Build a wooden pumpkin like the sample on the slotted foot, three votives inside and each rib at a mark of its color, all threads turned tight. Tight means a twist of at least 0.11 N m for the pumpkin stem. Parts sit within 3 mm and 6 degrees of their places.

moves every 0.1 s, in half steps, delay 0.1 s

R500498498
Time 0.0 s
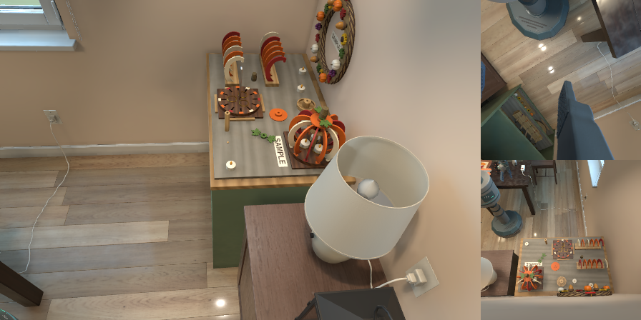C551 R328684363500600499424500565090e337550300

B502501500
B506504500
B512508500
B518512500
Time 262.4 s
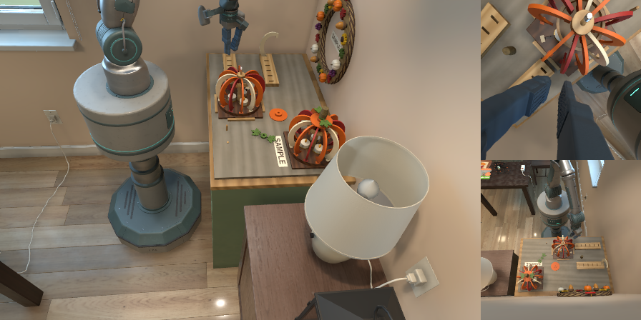C551 R494682538500600500422500438016e435551506

R560506596500460502500
R560508596500458502500
R560510596502458500500
R560512596504458500500
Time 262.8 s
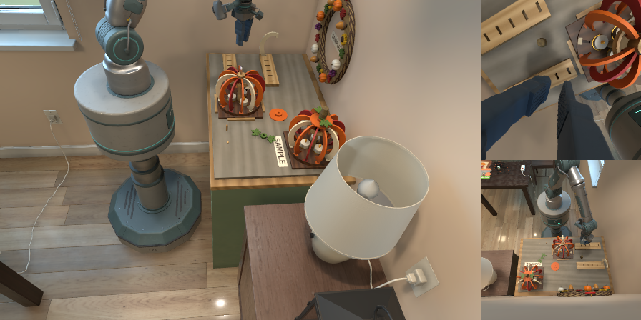C551 R507683558498600498443497418016e447559518

R560512596504458500500
R560514594502458502500
R560516594502458502500
R562518594504460500500
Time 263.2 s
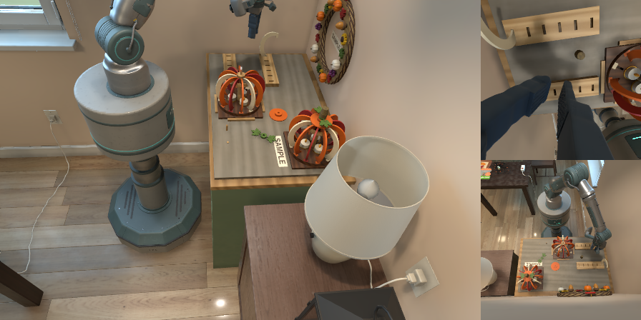C551 R520686580496600499472498404016e459572531

R559520590504462500500
R552522581504464500500
R538522560504472500500
R526518540504482498500
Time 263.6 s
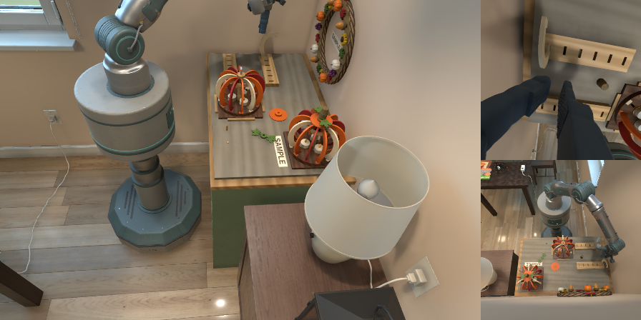C551 R532691599495600499500499400016e469590543

R512510519502490498500
hold
hold
hold
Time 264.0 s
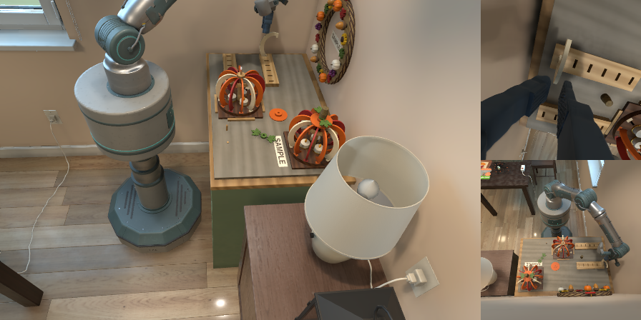C551 R536694605495600499510499400016e471598547

hold
R496498500502500500500
R494498505502500498500
R494500503
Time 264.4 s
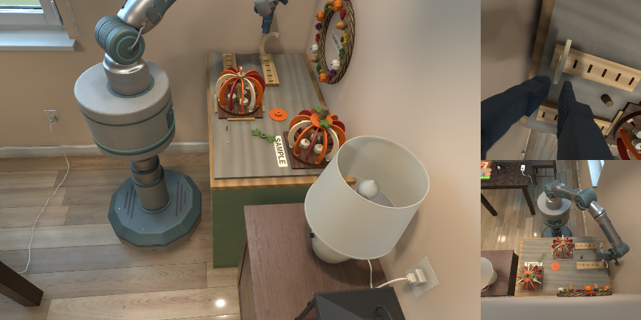C551 R536694605495600500510500400016e471597546

R494506501
R498514496
R498520496
R498528496
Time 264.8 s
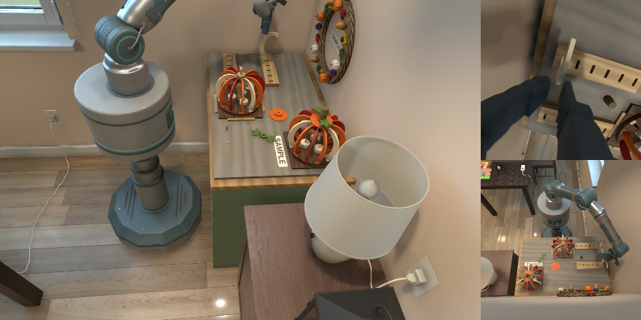C551 R535696606496600500510500400016e471598547

R498532498
R500528498
R498520498
R498510498
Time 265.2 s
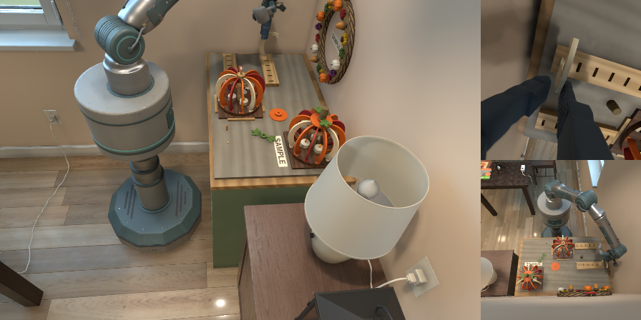C551 R536703606496600500510500400016e472601548

R498504500
R498500500
R498498500502500500484
hold
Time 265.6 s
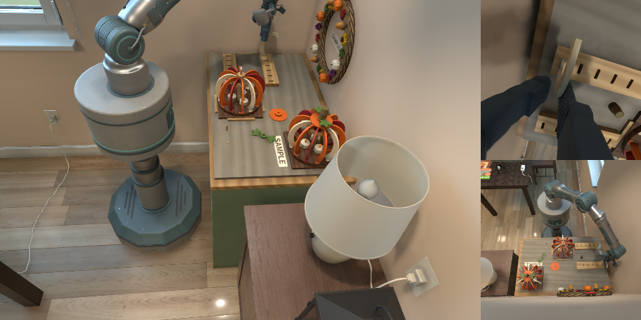C551 R536705606496600500510500400016e473602548

hold
hold
hold
R496496498500500500500
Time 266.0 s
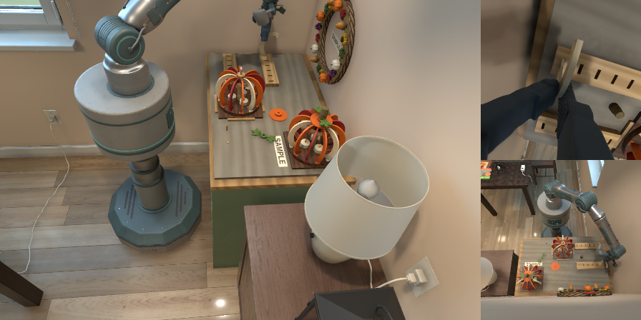C551 R536705607496600500510501400005e473602548

hold
hold
hold
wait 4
R498464498
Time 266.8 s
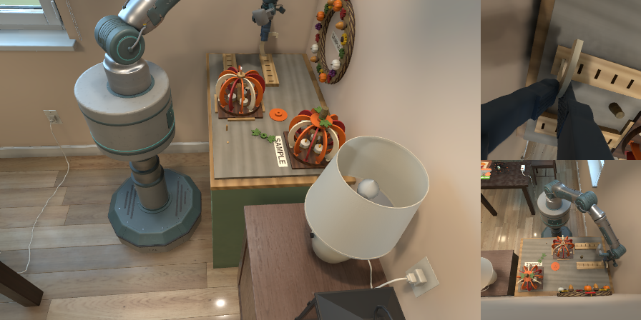C551 R535705607497600500510500400005e472602548

R495434494500504502500
R491416475500520500500
R485420449500540500500
R476438418498566500500
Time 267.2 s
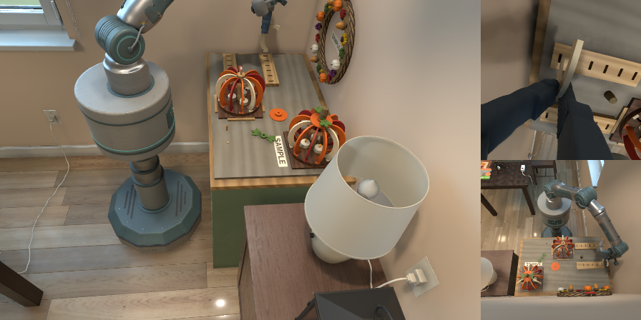C551 R534692603497600500499500400005e470595546

R467460395496590500500
R464480383496600500500
R462490379496602500500
R462500379496602502500
